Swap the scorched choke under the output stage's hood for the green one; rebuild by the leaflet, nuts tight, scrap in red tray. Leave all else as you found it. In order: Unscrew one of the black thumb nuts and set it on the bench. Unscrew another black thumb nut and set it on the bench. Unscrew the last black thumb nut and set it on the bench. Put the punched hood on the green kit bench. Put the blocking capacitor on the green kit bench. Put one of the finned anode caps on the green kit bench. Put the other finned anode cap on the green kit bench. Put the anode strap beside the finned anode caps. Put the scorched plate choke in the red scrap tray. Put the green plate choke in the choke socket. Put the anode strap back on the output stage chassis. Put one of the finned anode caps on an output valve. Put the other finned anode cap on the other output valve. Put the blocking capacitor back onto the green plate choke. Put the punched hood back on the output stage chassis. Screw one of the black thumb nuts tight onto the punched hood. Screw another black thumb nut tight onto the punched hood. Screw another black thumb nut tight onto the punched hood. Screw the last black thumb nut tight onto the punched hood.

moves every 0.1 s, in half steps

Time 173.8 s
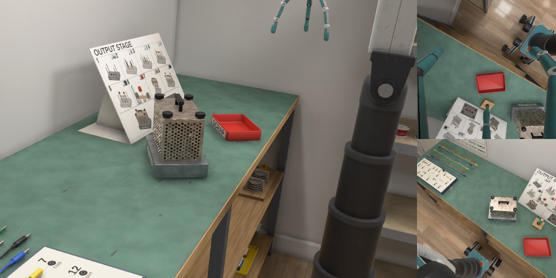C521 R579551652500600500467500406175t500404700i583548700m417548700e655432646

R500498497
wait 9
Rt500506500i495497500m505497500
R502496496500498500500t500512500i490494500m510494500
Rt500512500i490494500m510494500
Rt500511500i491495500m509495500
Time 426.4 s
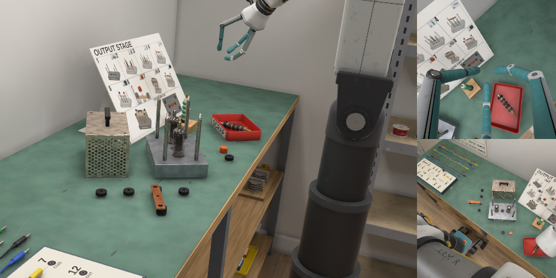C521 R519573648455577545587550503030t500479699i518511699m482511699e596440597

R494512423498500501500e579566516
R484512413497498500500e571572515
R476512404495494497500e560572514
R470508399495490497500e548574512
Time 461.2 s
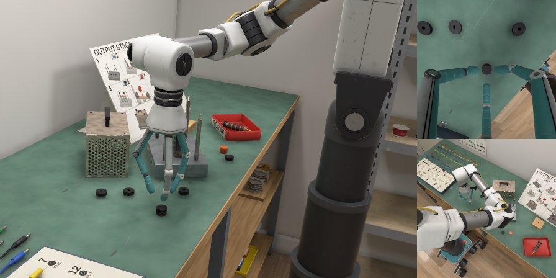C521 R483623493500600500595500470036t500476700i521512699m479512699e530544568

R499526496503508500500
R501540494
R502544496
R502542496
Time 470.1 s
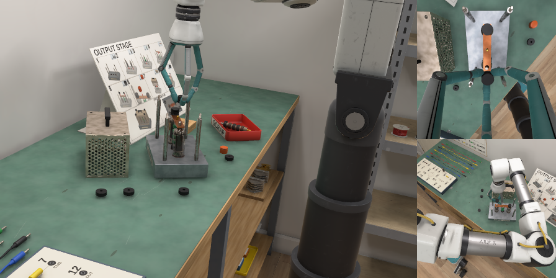C521 R488587554500600500595500470017t500488699i513509699m485509699e562514602

hold
hold
hold
R502518496
R503538497
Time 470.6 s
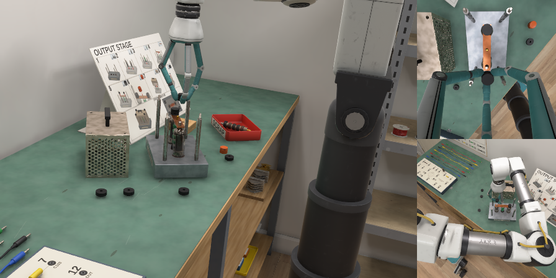C521 R488587554500600500595500470017t500488699i513509699m485509699e562514602

R503558497
R502562499
R502552496
R502540496
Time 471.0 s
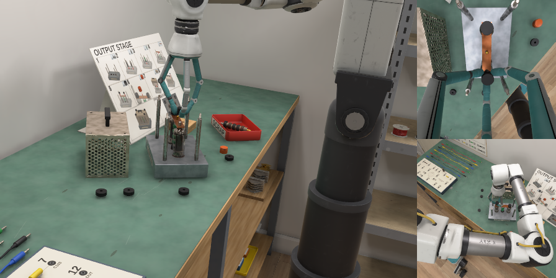C521 R488597554500600500595500470017t500488699i513509699m485509699e563518601

R502530496
R502524499
R502516499
hold
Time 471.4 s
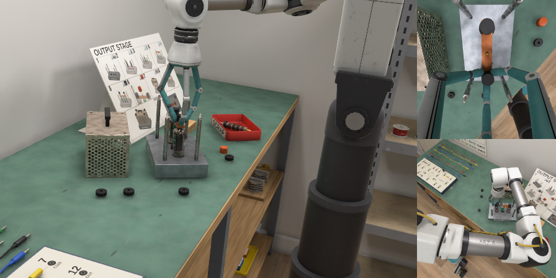C521 R488601554500600500595500470017t500488699i513509699m485509699e563519600

hold
hold
R502484499
R502464499t500512495i485490494m517490493
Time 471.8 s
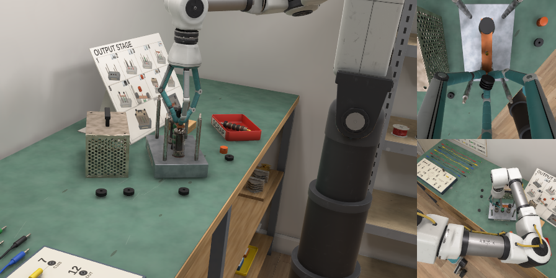C521 R488601553500600500595500470003t500492698i504506696m493505697e563519600

R502438499t500510497i494493498m510493497
R502428496t500506498i494494498
R502430496t500507498i492494497m510495497
R500440497t500496502i504501503m497502502
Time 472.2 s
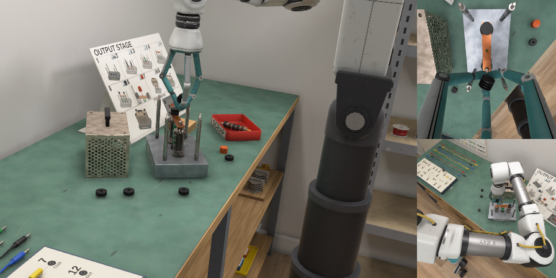C521 R488591554500600500595500470000t500495697i504504696m495502697e563516601

R500462497t500500501i499498501m502499500
Rt500502499i496497499m505498498
R502492496t500502499i496498499m504498499
R502496496t500499500i499499500m501500500
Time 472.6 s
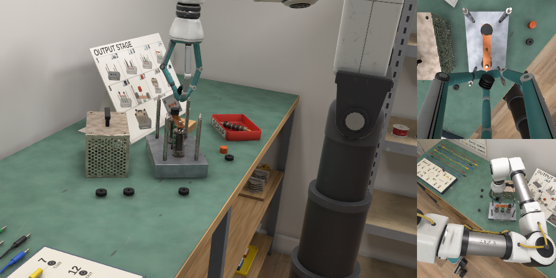C521 R488586554500600500595500470000t500493698i505503698m495503697e563514602

Ri501500500m500500501
Rt500498500m499501500
Rt500499500i501501500m499501500
Rt500499501i501501501
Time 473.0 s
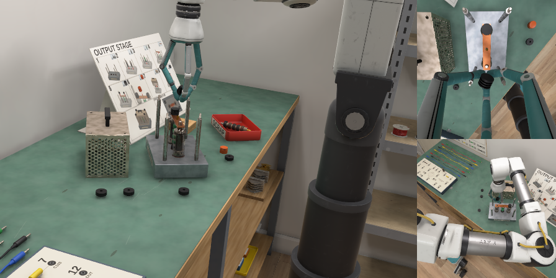C521 R488586554500600500595500470003t500491698i506503698m494503698e563514602

R501498492t500499501i502501501m498501501
R499498483
R496498467t500499500i501501500
R495498453
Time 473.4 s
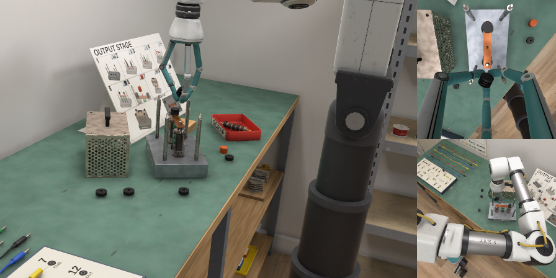C521 R488586552500600500595500470006t500490699i508504699m492504699e561515601

R493498437
R493498424
R488498412
R487496405
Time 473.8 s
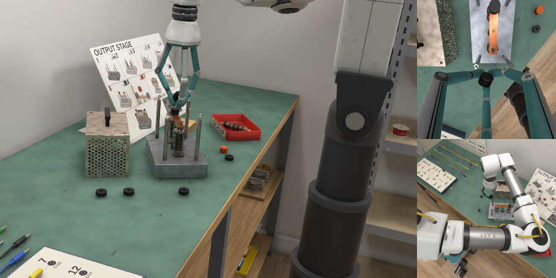C521 R486587540500600500595500470007t500490699i508505699m492504699e553519597

R488496402e436520465
R488496402
R489498401
R488498402
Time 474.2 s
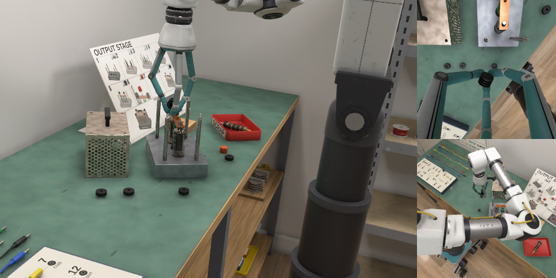C521 R484586524500600500595500470007t500490699i508505699m492504699e541523590

R488502402
R489506404
R489518406
R491536415
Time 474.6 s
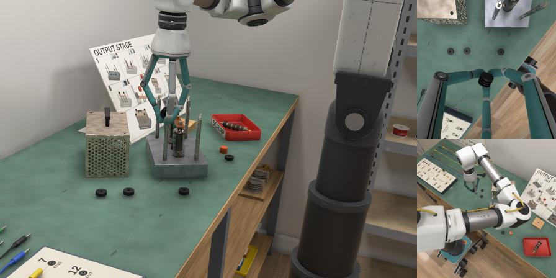C521 R481588508500600500595500470007t500490699i508505699m492504699e530527581

R493556428
R494570445
R497582464
R499590480
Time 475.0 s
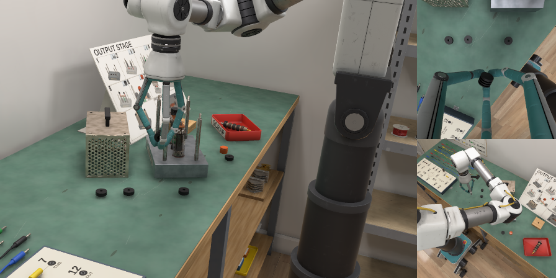C521 R480599498501600500595499470007t500490699i508505699m492504699e526534573

R501594492
R502594496500500503500
R503592497
R502590499
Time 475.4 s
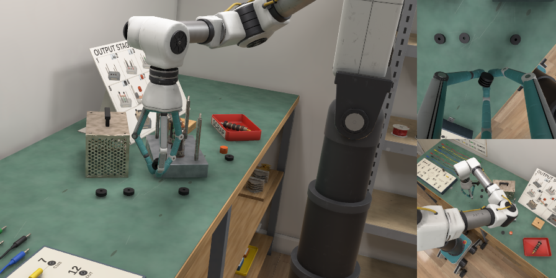C521 R480615497500600500595500470007t500490699i508505699m492504699e529540571

R502582499
R502572499
R500558497
R500544497
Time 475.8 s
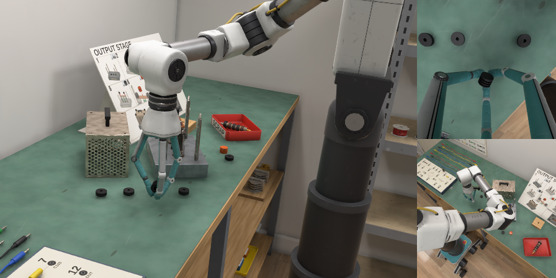C521 R480628497500600500595500470007t500490699i508505699m492504699e532544569

R502534496
R503528497
R503520497t500498500i502501500m498501500
R502510499500498500500t500492501i507504501m493505501
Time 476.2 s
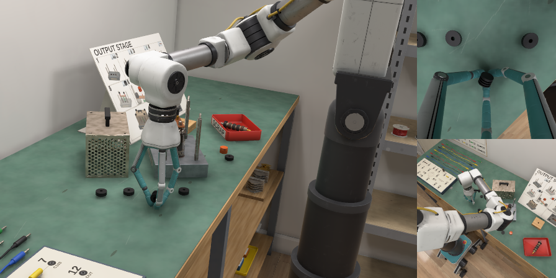C521 R480634497500600500595500470007t500489699i509505699m492505699e533546567

Rt500486501i513507501m487508501
Rt500486500i513507500m487508500
Rt500488500i512506500m488506500
Rt500494500i508505500m492504500
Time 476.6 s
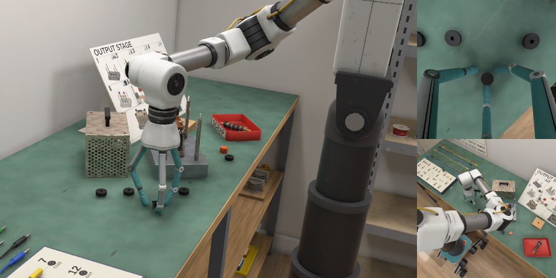C521 R480634497500600500596500471039t500473700i522513699m478513699e533546567

R500498497500498500500t500499500i502502500m498501500
hold
Rt500505499i495497499m506497499
Rt500510498i488493497m512493497
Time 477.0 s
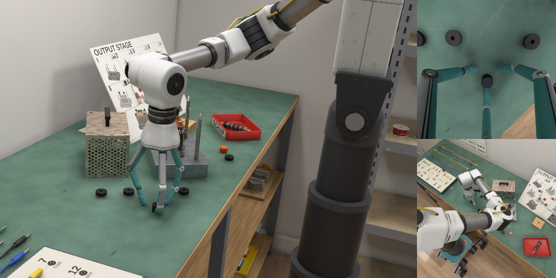C521 R480634497500600500596500472043t500473699i524514699m476514699e533546567

Rt500499500i499499500m501500500
R502498499500498500500t500496501m496502501
hold
hold
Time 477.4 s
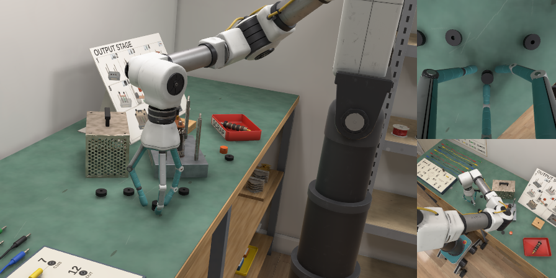C521 R480634497500600500596500472040t500473700i523513699m477513699e533546567

hold
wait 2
R500496497503498500500t500506500i496498500m505498500
R501496494503496500500t500512500i491495500m509495500
Rt500512500i490494500m510494500
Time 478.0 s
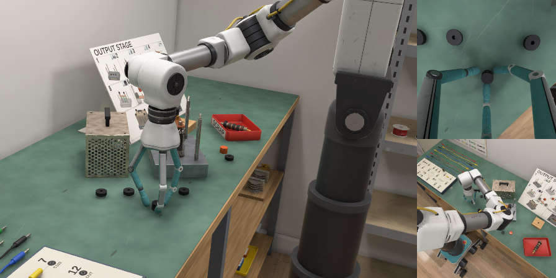C521 R480634497500600500596500474027t500481700i517510699m482510699e532546567

R502496496500500500500t500506500i490494500m510494500
Rt500505500i496498500m504498500
R502498499500504500500t500504498i497498498m504498498
R500498497500504500500t500510497i490495496m510495496
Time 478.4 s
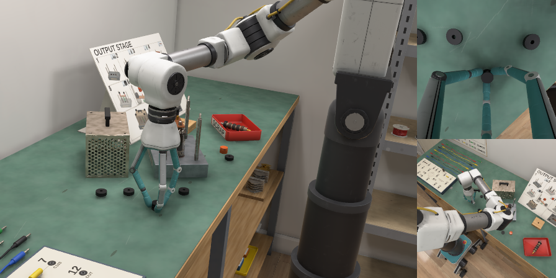C521 R480634497500600500596500473019t500485699i514508699m485509700e532546567

R500498497500504500500t500513495i483491493m517490493
R500498497500504500500i483491493m518489492
R502498499500504500500
hold
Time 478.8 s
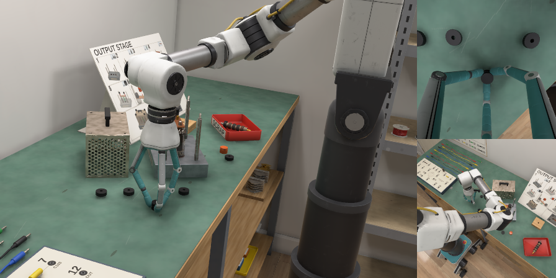C521 R480634497500600500596500471017t500487699i513506699m486509699e532546567

Ri483494494m517489493
hold
hold
R500476497
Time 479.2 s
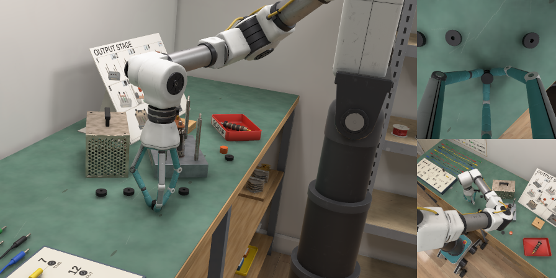C521 R480634497500600500595500470017t500487699i513507699m485508699e533546567

R500450497
R500416497
R502394499
R503378497
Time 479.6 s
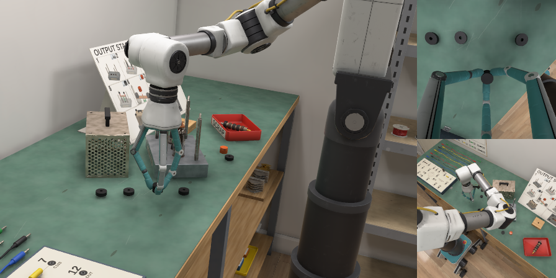C521 R480620497500600500595500470017t500487699i512507699m485508699e531542569

R500372497
R502372499
R501372504
R506382526m519491493
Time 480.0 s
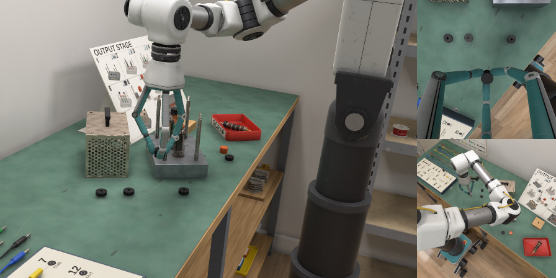C521 R480598498499600500595501470017t500487699i512507699m485508699e527535572

R509396552
R515426586
R518456609
R521480625
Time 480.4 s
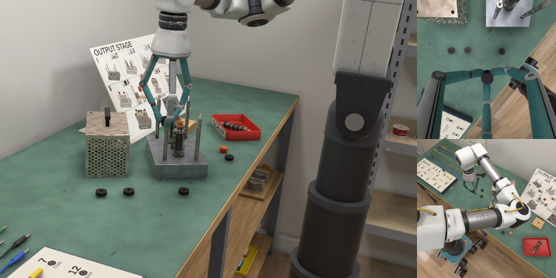C521 R482587512500600500595500470017t500487699i513507699m486509699e532527582

R520492627i483494494m518489493
R520496627
R520498627
R519496626
